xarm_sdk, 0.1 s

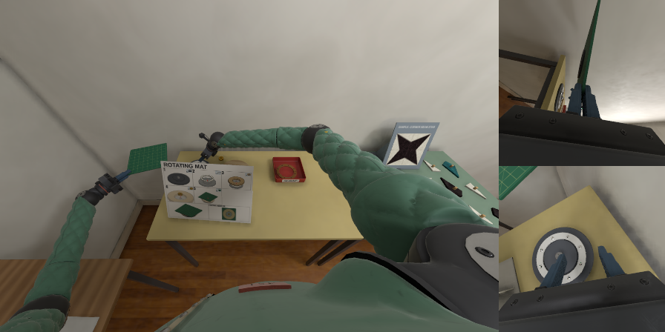R 926 81 71, 32 52 -79, 85 -53 0, 60. L 880 490 87, 65 -76 0, 0 0 100, 5. Base. Head -14 48. Camera 143 -13 814, 64 -17 -75, -25 -97 1
right.set_servo_cartesian([926.0, 80.7, 70.6, 179.7, -37.5, 58.4])
right.set_gripper_position(460)
left.set_servo_cartesian([880.2, 490.4, 86.9, 90.1, -0.2, 40.5])
left.set_gripper_position(37)
base.move(0.0, 0.0, 0.0)
head.move(-14.3, 48.0)

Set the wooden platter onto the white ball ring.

right.set_servo_cartesian([913.8, 34.1, 74.1, 179.5, -36.5, 63.6])
right.set_gripper_position(579)
left.set_servo_cartesian([880.0, 489.8, 88.3, 89.4, -0.3, 40.5])
left.set_gripper_position(0)
